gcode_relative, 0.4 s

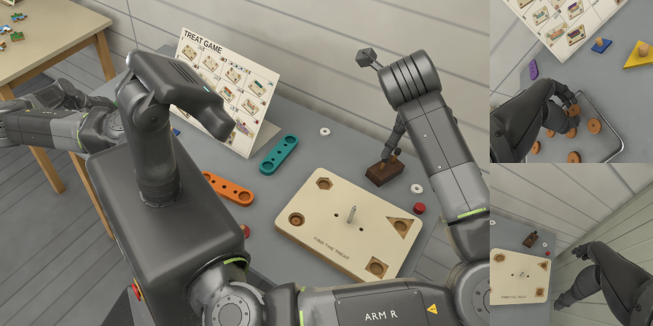R 453 -111 460, 0 0 -100, 100 0 0, 96, tips 15 -12 123, 21 106 124, 4 106 125, -13 107 122, -28 104 102. L 37 703 37, 1 0 -100, -98 -21 -1, 22, tips 15 -28 124, 24 -65 125, 6 -66 125, -10 -41 61, -21 -40 55. Base. Camera -97 -394 1010, 35 55 -76, 85 -53 1

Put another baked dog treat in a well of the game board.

T1 G91 G1 X0.0 Y-0.3 Z0.0
T2 G91 G1 X43.6 Y-53.0 Z44.1 A0.0 B0.3 C-3.6 S7.8
